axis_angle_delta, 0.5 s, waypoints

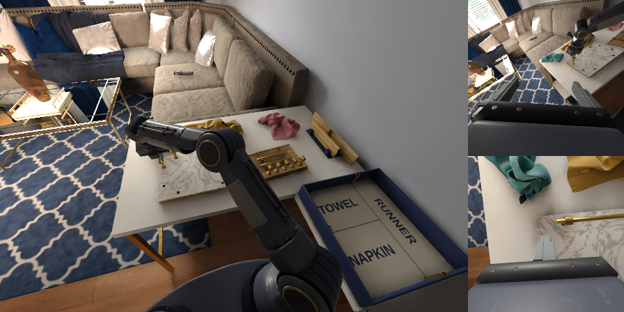R 651 98 88, 35 -3 -94, -8 -100 0, 0. L 377 443 371, 81 -41 -42, -56 -73 -38, 110. Base. Head -19 47. Camera 47 -24 668, 64 -22 -74, -33 -94 0

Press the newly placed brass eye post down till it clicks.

right position: -0.1 0.0 -1.4; rotation: -0.52 0.86 0.03 0.1; gripper: 0.0
left position: 0.0 0.0 0.0; rotation: 0.71 -0.70 -0.03 0.1
base: 0.0 0.0 0.0
